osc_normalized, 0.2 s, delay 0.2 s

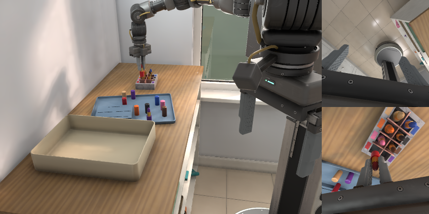R 323 -762 979, 0 0 -100, -97 -23 0, 15. L 563 393 1259, 0 0 -100, 0 -100 0, 110. Base. Camera 868 658 1519, -37 -81 -46, -90 43 -3

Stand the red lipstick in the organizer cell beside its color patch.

[0.000, 0.003, -0.003, 0.000, 0.000, 0.000, 0.84, 0.000, 0.000, 0.000, 0.000, 0.000, 0.000, -1.00, 0.000, 0.000, 0.000]
